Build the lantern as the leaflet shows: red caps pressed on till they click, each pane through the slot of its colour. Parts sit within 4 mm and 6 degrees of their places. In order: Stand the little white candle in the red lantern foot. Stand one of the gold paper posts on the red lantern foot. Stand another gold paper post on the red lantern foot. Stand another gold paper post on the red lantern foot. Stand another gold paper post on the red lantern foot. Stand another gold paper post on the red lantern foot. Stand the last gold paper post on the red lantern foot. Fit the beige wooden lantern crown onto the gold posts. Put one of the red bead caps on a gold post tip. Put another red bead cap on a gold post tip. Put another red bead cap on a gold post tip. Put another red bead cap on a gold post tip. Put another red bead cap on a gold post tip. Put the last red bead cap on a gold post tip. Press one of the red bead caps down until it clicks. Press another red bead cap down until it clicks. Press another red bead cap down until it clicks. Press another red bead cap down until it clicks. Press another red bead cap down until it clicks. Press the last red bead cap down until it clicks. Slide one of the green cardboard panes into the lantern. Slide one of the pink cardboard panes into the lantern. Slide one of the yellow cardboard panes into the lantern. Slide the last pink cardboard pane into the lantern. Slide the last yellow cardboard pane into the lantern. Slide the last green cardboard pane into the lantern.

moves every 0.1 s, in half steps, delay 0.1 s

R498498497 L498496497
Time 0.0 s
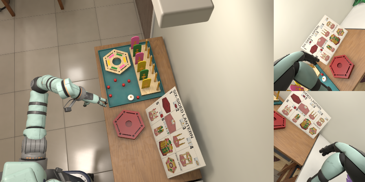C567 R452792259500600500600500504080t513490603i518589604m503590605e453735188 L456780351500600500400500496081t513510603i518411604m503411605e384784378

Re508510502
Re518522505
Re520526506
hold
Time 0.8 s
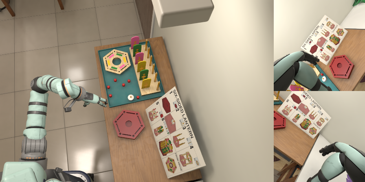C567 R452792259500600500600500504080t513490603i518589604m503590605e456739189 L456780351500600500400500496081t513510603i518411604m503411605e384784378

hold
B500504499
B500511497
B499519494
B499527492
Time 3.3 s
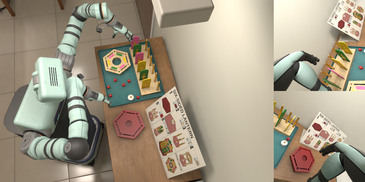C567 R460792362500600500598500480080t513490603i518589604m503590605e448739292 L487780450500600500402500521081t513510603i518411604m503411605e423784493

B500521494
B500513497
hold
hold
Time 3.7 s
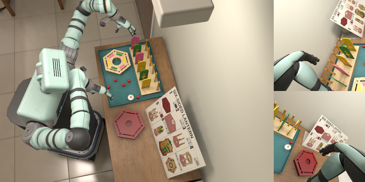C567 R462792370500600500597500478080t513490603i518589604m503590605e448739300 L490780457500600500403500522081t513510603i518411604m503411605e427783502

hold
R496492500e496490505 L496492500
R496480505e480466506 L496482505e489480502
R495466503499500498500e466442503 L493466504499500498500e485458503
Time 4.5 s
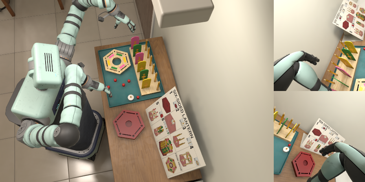C567 R461782370501600499597499478080t513490603i518589604m503590605e439723301 L489770458501600500403501522081t513510603i518411604m503410605e424772502

R503464498e483456504 L502464499e489454502
R502462499e483454504 L500462500e489452502
R497460499e482452505 L499458498e489450502
R496460498e483454504 L496460498e489450502
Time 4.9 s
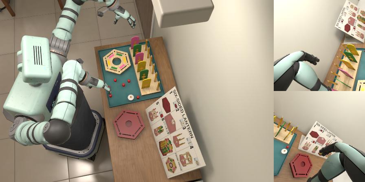C567 R462773369500600499597500478080t513490603i518589604m503590605e434712302 L489761457500600500403500522081t513510603i518411604m503410605e421760502

R498458497e483454504 L496458498e491450501
R501460497e483454504 L500458496e493450500
R501468497e487458506 L502468496e493454500
R501482497e493466507 L502482499e492468503
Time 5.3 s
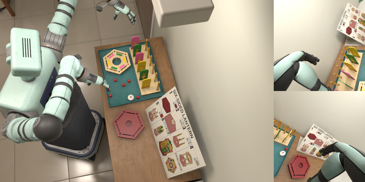C567 R462764369500600500597500478080t513490603i518589604m503590605e430701302 L489752457500600500403500522081t513510603i518411604m503410605e419748502

R501494497501500502500e498484504 L499494498501500502500e497488502
hold
hold
hold
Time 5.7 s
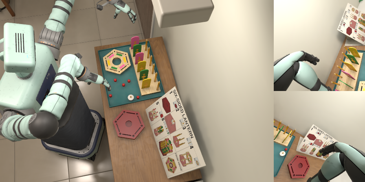C567 R462763369499600500597501478080t513490603i518589604m503590605e429697303 L490751457499600500403499522081t513510603i518411604m503411605e419744503

hold
hold
hold
Li501500500m501500500
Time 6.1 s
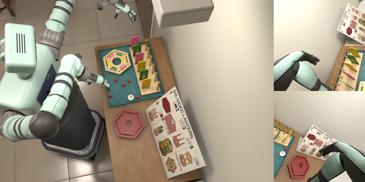C567 R462762369499600500597501478080t513490603i518589604m503590605e429697303 L490751457500600500403499522081t513510603i518411604m503411605e419744503

Li502500500
Lm502500500
hold
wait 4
Le512514500
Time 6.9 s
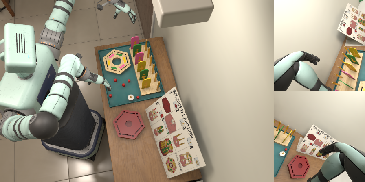C567 R462762369499600500597501478080t513490603i518589604m503590605e429697303 L490751457500600500403500522081t513510603i520411604m506411605e419744503

Le519524500
Le521526499
R497498499 Le522528498
Le526528495
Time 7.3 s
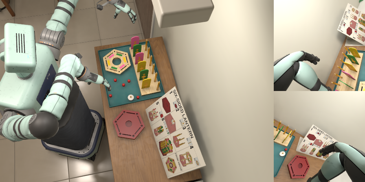C567 R462762369499600500597501478080t513490603i518589604m503590605e429697303 L490750457500600500403500522081t513510603i520411604m506411605e422748502

hold
hold
hold
R503508486499496498500 L497504488t500497501i500506501m500503500
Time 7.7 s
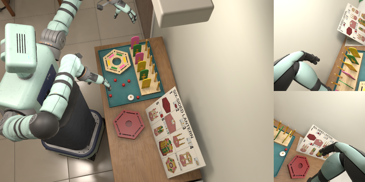C567 R462762369499600500597501478080t513490603i518589604m503590605e429697303 L490751457499600500403499522081t513510603i520411604m506411605e425752502

R515522471501490497500 L499518477t500492501i500512501m500509500
R527544457501482494500 L500544460t500489501i500514501m500512500
R532566446500474493500 L503570446499502498500t500488500i500512500m500512500
R529576446500470493500e510528467 L503582438t500489500i500510500m500512500e512538497
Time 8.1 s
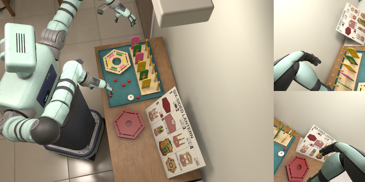C567 R466768364502600500599498485080t513490603i518589604m503590605e431701297 L490756453500600500403499522070t513503605i520422606m506418605e425753502

R524578452500466493500e518558436 L503586438500502500500t500490500i500504500m500507500e518534495
R518576458502464492500e521578425 L502586440500504500500t500494500i500503500m500505500e520528490
R519576459505464492500e511576431 L502588437t500495500i500502500e527530490
R518568462505464492500 L504584436499502498500t501484498i500509499m500508499e532536487
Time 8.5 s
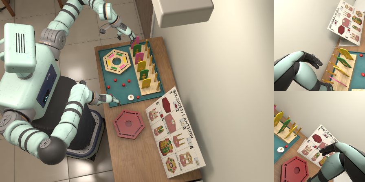C567 R472786354507600501599493510080t513490603i518589604m503590605e434713283 L491776439500600501403500524049t513491605i520431606m505429605e429759501

R517566463503464493500 L505586437t500497500i500502500m500502500e539554480
R517564463505464492500 L505586437498504501500t500502500i500498500e544570469
R518562465505464492500 L505586437e543580460
R520560461505464492500 L506586435499504498500e539586454
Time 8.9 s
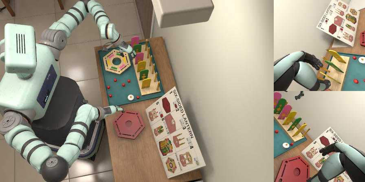C567 R477801346511599507592487537080t513490603i518589604m503590605e433728269 L493796426500600500403500526039t513485604i520434605m505433605e437770496

R522556457505464492500 L504584433t500502500e531588449
R525550453506466494500 L506582435e524586444
R530546450507466496500 L506582435500502500500e516582440
R535538447508464495500 L507584436502504499500
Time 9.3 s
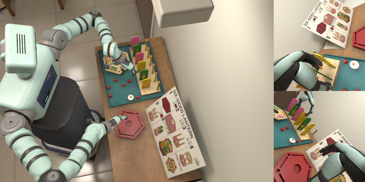C567 R483814337513598513578481560080t513490603i518589604m503590605e429738260 L495815411500600500404500528045t513489604i520432605m505432605e445789485

R540528441508464495500 L508584438
R547512436507464496500 L508584438499502498500
R553496435507464496500 L508580442
R556478431507464496500 L506564458
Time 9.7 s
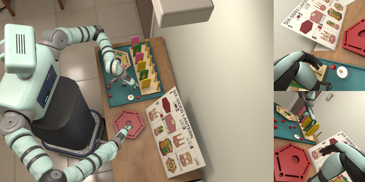C567 R492822324512597522558475577080t513490603i518589604m503590605e431737263 L497834397500600500405500530045t513489604i520432605m505432605e446804472

R556464431508464497500 L504542476
R553456435506468498500 L501520490
R548454441503474498500
R535466458502484499500
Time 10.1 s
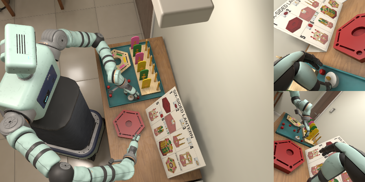C567 R505815309506595530536469588080t513490603i518589604m503590605e437739269 L498845390501600500405500530045t513489604i520432605m505432605e445810465

R519482478502492499500 L498496504500502500500
R506492491
R499496498
hold
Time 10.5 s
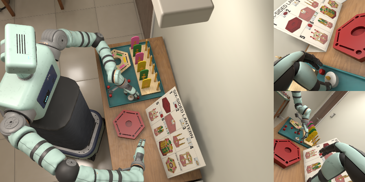C567 R510811303504595532528468590080t513490603i518589604m503590605e440744271 L498845390500600500405500531045t513489604i520432605m505432605e445810466

hold
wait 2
R495494503 L498496501
L499494503
hold
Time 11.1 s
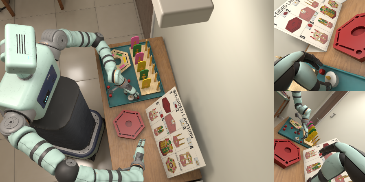C567 R510811303505595532528468590080t513490603i518589604m503590605e440744271 L498845390500600500405500531045t513489604i520432605m505432605e445810466

hold
L496510500
L494524502
L496530500
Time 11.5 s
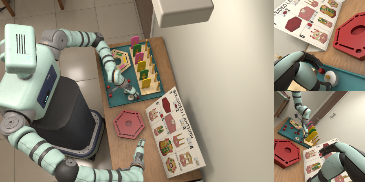C567 R510811303505595532528468590080t513490603i518589604m503590605e440743271 L498847391500600500405500531045t513489604i520432605m505432605e445810466

L498528501t500497500i500503500m500503500
L498524501t500495500i500505500m500505500
L496518500t500495500m500505500
L497510499t500496500i500505500m500505500
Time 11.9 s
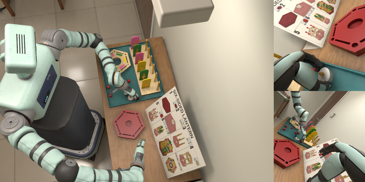C567 R510811303505595532528468590080t513490603i518589604m503590605e440743271 L498853391500600500405500531039t513486604i520435605m505435605e443812466

Lt500496500i500505500m500505500
L498496501t500501500i500505500m500500499
Lt499500500i500501500m500501500
Lt500493499i500502499m500503499
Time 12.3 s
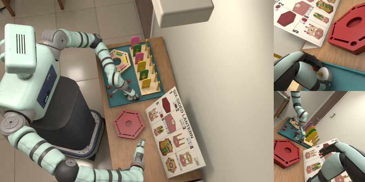C567 R510811303505595532528468590080t513490603i518589604m503590605e440743271 L498854391500600500405500531035t513486605i520439606m505438605e442812465

Lt501486498i500504499m500506499
hold
Li499506499m500507498
hold
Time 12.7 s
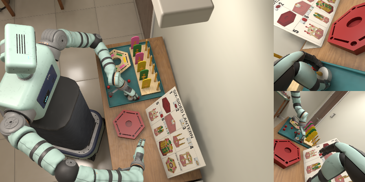C567 R510811303505595532528468590080t513490603i518589604m503590605e440744271 L498854391500600500405500531032t513483605i520439605m506438605e442812465

L499484498t501488498
L498468494500502500500t501487497
L496456472500510500500m499508498
L495452444500518500500i499507499
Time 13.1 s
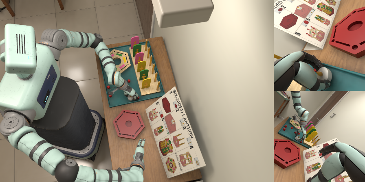C567 R510811303505595532528468590080t513490603i518589604m503590605e440743271 L498850390500600500405500532032t513483605i520440605m506438605e443811465

L494458421500528500500
L493466407500534500500t501486497m500508498e550486444
L493478404500536500500t501485497
L493488404499536498500t501483496i500508498m500509497
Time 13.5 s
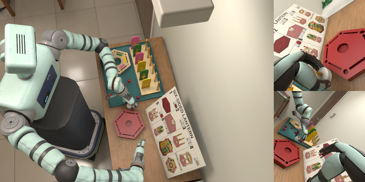C567 R510811303505595532528468590080t513490603i518589604m503590605e440744271 L497842372500600500415500552032t513484604i520440605m505439605e452809455

L492502403499536498500
L494514409499532498500
L496522434498522501500
L496524464498512501500
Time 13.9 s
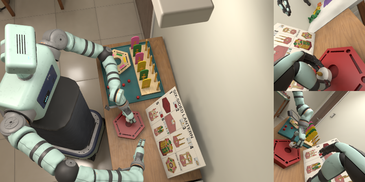C567 R510811303505595532528468590080t513490603i518589604m503590605e440743271 L496844351501600500430500572031t513484604i520441605m505439605e459808440

L497514485
hold
hold
hold
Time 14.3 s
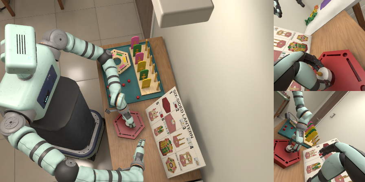C567 R510811303505595532528468590080t513490603i518589604m503590605e440743271 L496847348501600500433500574031t513484604i520441605m505439605e459808436

L498504504
L498512504
L497512502
L497508502
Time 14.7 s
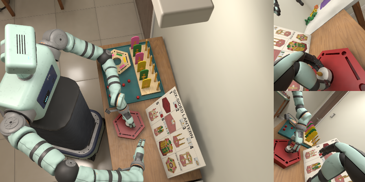C567 R510811303505595532528468590080t513490603i518589604m503590605e440743271 L495849348500600500433500574031t513484604i520441605m505439605e458809437

L499510503
L498512501
L498508501
hold
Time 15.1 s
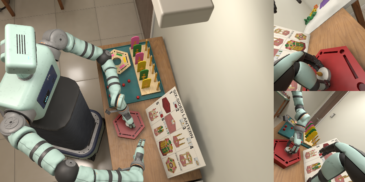C567 R510811303505595532528468590080t513490603i518589604m503590605e440743271 L495851348501600500433501574031t512484604i520441605m505439605e458810436

hold
hold
Lt501491499i499503499m500504499
Lt500499500i500499500m500500501
Lt500501500m500499500
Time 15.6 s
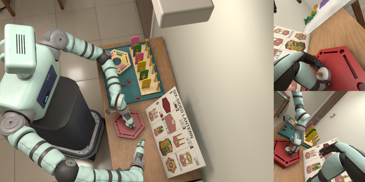C567 R510811303505595532528468590080t513490603i518589604m503590605e440744271 L495851348500600500433500574032t512484604i520441605m505439605e458810436

Lt500502500i500499500m500498500
Lt500502500i500498500m500497500
Lt500503500i500497500m500497500
Lt500507500i500492500m500494500
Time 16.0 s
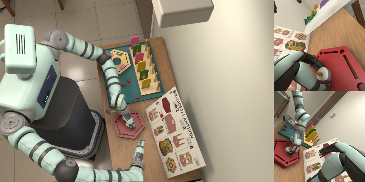C567 R510811303505595532528468590080t513490603i518589604m503590605e440744271 L496851348501600500433501574035t513485604i520438605m505437605e458810436

Lt500508500i500492500m500494500
Lt500508500i499492500m500494500
Lt500507500
L498492504t500510500i499493500m501492500
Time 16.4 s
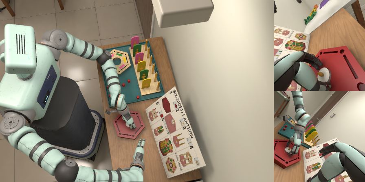C567 R510811303505595532528468590080t513490603i518589604m503590605e440744271 L496851348501600500433501574045t512489604i520431605m505432605e458810436

L499476503t501510500i500493500m501492500
L510452508t500492500i500506500m500506500
L526432519500502500500t500487500i501512500m500512500
L543422530500506500500t500487500i500512500
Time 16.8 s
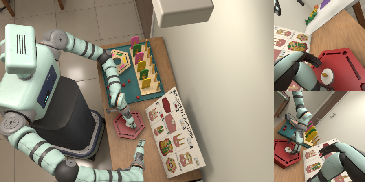C567 R510811303505595532528468590080t513490603i518589604m503590605e440743271 L497847349501600500433500574058t513496604i520426605m506426605e459808437

L556422543500506500500t500489500i500511500m500511500
L562424553500506500500t500498500i500501500m500501500
L563428557500506500500t501491499i500504499m500504499
L562434563500508500500t500499500i500503500m500503500
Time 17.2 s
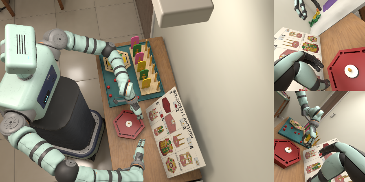C567 R510811303505595532528468590080t513490603i518589604m503590605e440743271 L508830357501600500436501577030t513482604i520440605m506440605e466798443

L563440569500508500500t500497500
L562446574500506500500t500497500i500502500m500502500
L559452581500506500500t499500500i500501500m500501500
L558462586500508500500t500497500i500502500m500502500
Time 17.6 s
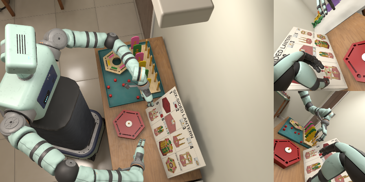C567 R510811303505595532528468590080t513490603i518589604m503590605e440743271 L522817372500600500440501580024t513479604i520442605m506442605e469788452

L556472590500508500500t501491498i499505499m500505499
L548486593502506499500t500501500i500499500m500500501
L542502594502504499500i500498500m500498500
L529514579500504500500
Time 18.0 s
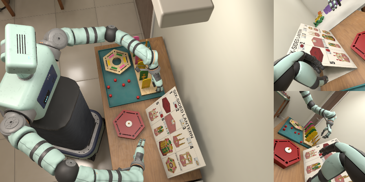C567 R510811303505595532528468590080t513490603i518589604m503590605e440743271 L535812392500600500445501584015t513473603i519446605m506445605e469782459

L515522550m500499500
L505518523
R497496499 L499506506502500499500
L497500499
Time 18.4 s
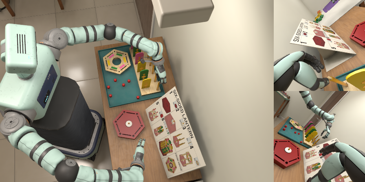C567 R510811303505595532528468590080t513490603i518589604m503590605e440743271 L540816404500600499447501585023t513479604i520443605m506443605e467783462

hold
hold
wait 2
L496496498
hold
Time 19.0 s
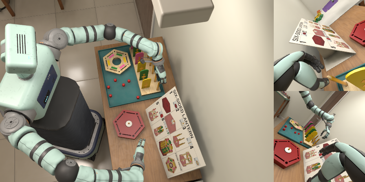C567 R510810303505595532528468590080t513490603i518589604m503590605e440743271 L540816404500600500447500585023t513479604i520443605m506443605e467783462

L497496499
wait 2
L498510501
L497524502
L498536504
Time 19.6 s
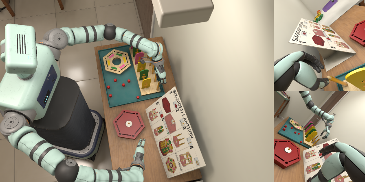C567 R510810303505595532528468590080t513490603i518589604m503590605e440743271 L540817404500600500447500585023t513479604i520443605m506443605e467784462

L499544503t500498500i500502500m500503500
L497540499t500496500i500504500m500505500
L497528499t500496500m500505500
L497512499t500496500i500504500m500505500
